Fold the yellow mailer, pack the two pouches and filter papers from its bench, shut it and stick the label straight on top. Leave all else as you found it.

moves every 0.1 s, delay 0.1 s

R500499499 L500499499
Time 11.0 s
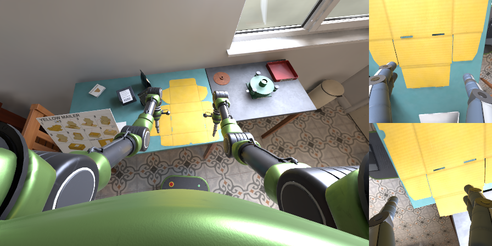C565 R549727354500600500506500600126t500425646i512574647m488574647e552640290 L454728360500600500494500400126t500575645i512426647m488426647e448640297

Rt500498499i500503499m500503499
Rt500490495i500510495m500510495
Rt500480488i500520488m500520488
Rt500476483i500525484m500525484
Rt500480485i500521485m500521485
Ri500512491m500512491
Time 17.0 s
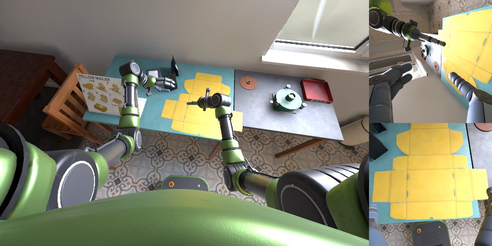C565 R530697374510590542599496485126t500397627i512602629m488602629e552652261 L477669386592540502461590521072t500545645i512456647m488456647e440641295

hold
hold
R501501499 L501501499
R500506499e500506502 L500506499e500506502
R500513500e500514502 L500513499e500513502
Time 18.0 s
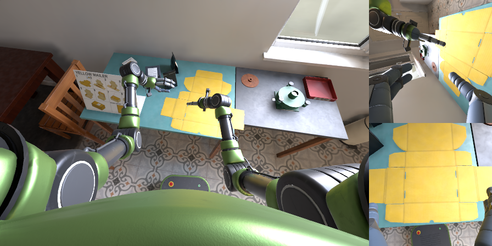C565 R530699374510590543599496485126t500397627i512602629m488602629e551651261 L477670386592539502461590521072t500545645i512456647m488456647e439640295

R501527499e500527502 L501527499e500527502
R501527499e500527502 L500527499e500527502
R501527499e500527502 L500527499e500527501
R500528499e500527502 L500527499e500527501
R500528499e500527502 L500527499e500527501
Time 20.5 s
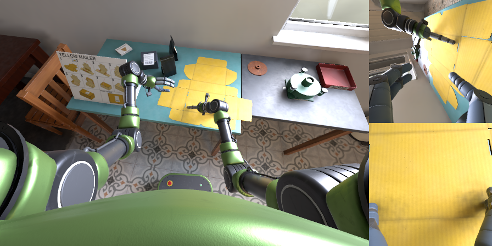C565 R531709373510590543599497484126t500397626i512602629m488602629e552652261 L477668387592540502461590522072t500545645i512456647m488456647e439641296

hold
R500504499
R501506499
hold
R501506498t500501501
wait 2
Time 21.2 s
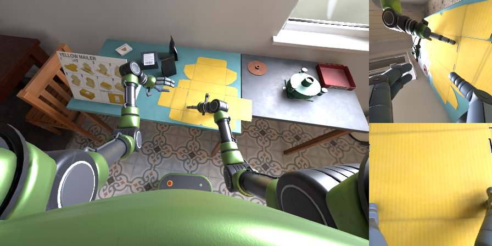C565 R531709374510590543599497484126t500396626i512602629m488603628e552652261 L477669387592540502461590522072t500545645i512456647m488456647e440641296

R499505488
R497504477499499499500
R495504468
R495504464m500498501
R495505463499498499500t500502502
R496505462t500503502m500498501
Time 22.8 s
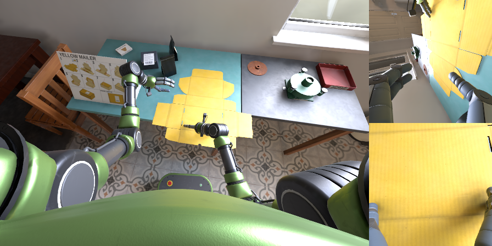C565 R525710338508590544599498487126t500397627i512602629m488604627e557652227 L477668387592539502461590522072t500545645i512456647m488456647e439641296

Rm500497502
hold
Rm500498501
hold
hold
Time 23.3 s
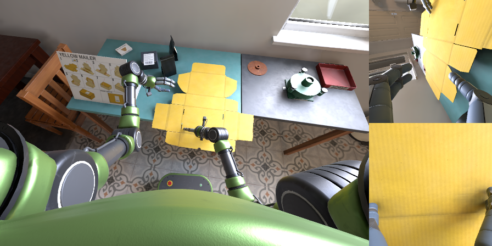C565 R525711336508590543599497487126t500397627i512602629m488602629e558652226 L477668387592540502461590521072t500545645i512456647m488456647e439641296

R500502498 L499521499
L497542499
L497560499
Rm500501499 L498563499
L505555498
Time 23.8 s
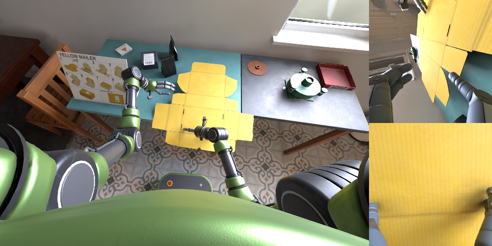C565 R525711336508590543599497487126t500397627i512602629m488601630e558652226 L476681387592539502461590521072t500545645i512456647m488456647e439641296

L513543497
Rm500501499 L523526495
R501501499m500501499 L529514495
R500497499 L527505495
R501492499m500501499 L521501496
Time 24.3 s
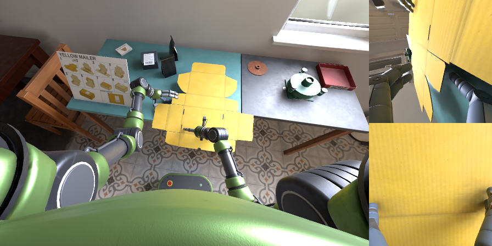C565 R525711336508590543599497488126t500397627i512602629m488602629e558652226 L483696386592539502461590522072t500545645i512456647m488456647e442641296

R503487502499499500500
R507484508497499500500 L506499498
R516486523494499501500t500501501
R526491537490499501500t500499499
R534497548487499502500
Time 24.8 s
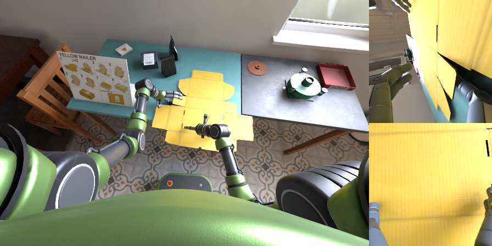C565 R528706340507591540599497489126t500399628i512602629m488601629e555653233 L487696385592540502461589522073t500546645i512456647m488456647e443642295

R536500550486499502500
R530506540489500501500
R521511527492500501500
R511517513
R504519505498500500500
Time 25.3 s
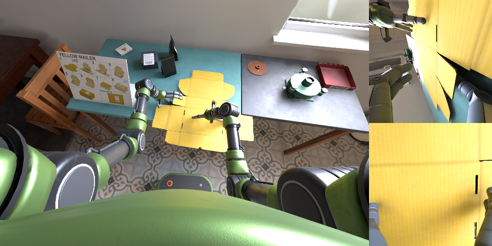C565 R539708355505597525599498490126t500398627i512602629m488601629e554653254 L487696385592540502461590521073t500546645i512456647m488456647e443642294

R501516501
hold
hold
Lt500498501
hold
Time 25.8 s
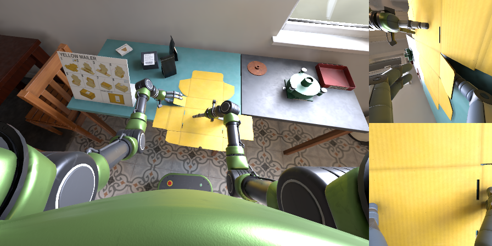C565 R540710358504597524599498490126t500397626i512602629m488603628e554653257 L487696386592539502461590522073t500546645i512456647m488456647e443641296

Rm500499501
Lt500498500
L501500501
Rm500498502 L501500502
hold
Rm500497502 L501500502
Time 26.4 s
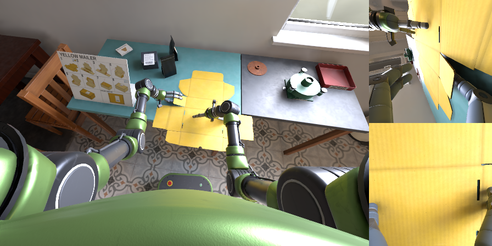C565 R540710358504597524600499490126t500397626i512602629m488604627e554653257 L487696386592540502461590522072t500545646i512456647m488456647e443641297

Lt500498499
Rm500496503
Rt500501501
hold
R501512499 L505492500500500499500t500499500
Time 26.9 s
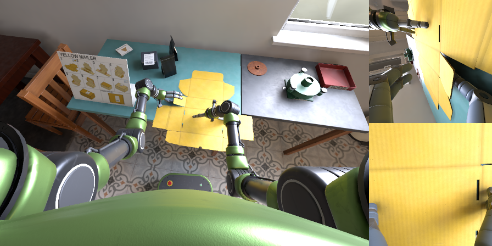C565 R540710358504597524599498490126t500396626i512602629m488603628e554653257 L487696386592539502461590521072t500545645i512456647m488456647e443641297

L514480498500500496500
Rt500502502 L525471496500501495500
Rt500503502 L535468495
Rm500496503 L542474494
L547484493t500500501
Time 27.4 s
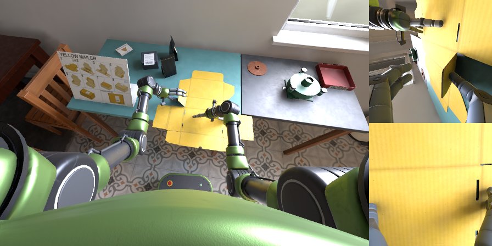C565 R540710358504597524600499490126t500397627i512602629m488603628e554653257 L499685384593536502465591522072t500545645i512456647m488456647e446642294

Rt500502502 L548497493
L547510493
L542524494t500499500
L536535495
L525534496
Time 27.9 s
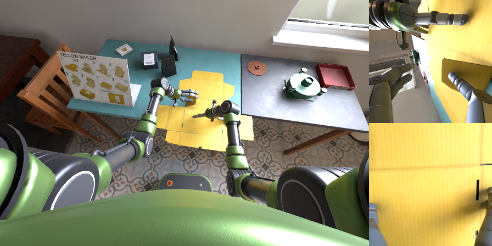C565 R540710358504597524599498490126t500396625i512602629m488603628e554653257 L516692382594535501465591522072t500545646i512456647m488456647e452642294

Rt500504503m500496503 L514523498
L500501500
Rt500504503 L485479502
L470466504t500506500
L455464508
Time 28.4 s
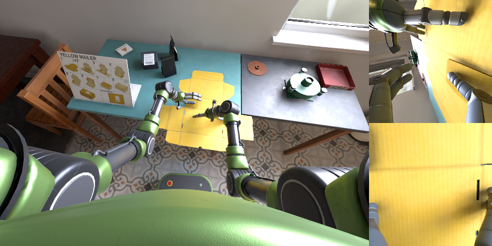C565 R540710358504597524600499490126t500397627i512602629m488603628e554653257 L512688382594535502465591522072t500545646i512456647m488456647e452643294

L445476506t500503500
Rm500495504 L439491502t500501500
L439502491499499499500
L444506477t500499500
Rm500494504 L459507462498497499500
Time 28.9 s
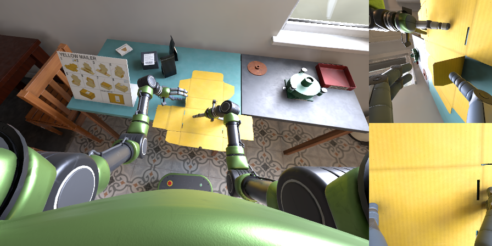C565 R540710358504597524600499490126t500397627i512602629m488603628e554653257 L491685381594535502466591521073t500546646i512456647m488456647e444645290

Rt500503502 L480505451498496499500
L502504443497494499500
Rm500494504 L520502439496492499500
Rt500502502 L528502436495491498500
L529502435494490497500
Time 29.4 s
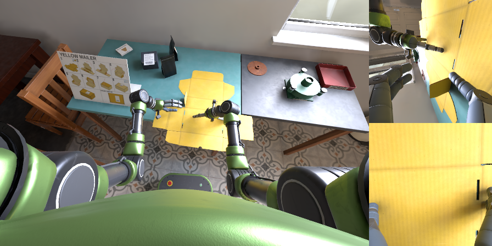C565 R540710358504597524599498490126t500397626i512602629m488603628e554653257 L491686356593534511465593513073t500546646i512456647m488456647e444653265

Rm500494504 L523503434494490497500
L516504433495490497500
L507506432495491497500
Rt500505504 L499507431495491497500
L492508430494491497500
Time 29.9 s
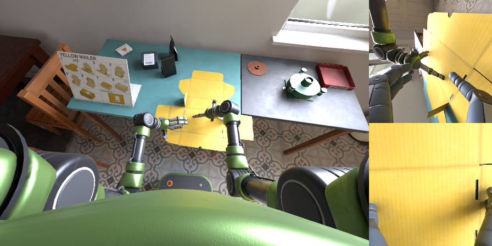C565 R540710358505597524599498490126t500396626i512602629m488602629e554653257 L495688329592532521467595501073t500546646i512456647m488456647e442652234

L488509429495490498500
Rt500505504m500496503 L488512433495490498500
L493517441495491498500
L505526458496493498500
L520539479
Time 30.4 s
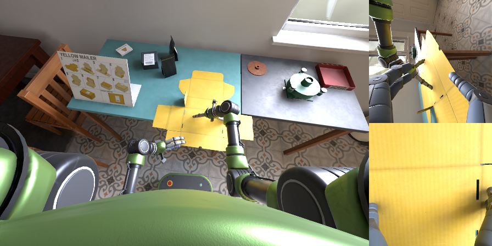C565 R540710358504597524599498490126t500397627i512602629m488603628e554653258 L493695305590531531471595491073t500546646i512456647m488456647e440643207

L525539495
L519528502499499500500
hold
hold
hold
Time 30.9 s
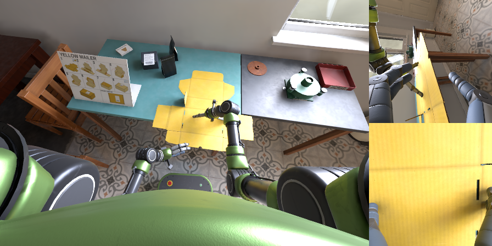C565 R540710358504597524599499490126t500397627i512602629m488603628e554653257 L498704304590531532471595490073t500546646i512456647m488456647e433644209

Rm500494504
hold
hold
L500501502
hold
hold
L500501502
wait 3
L503498519
L505493536
L506480542500501501500
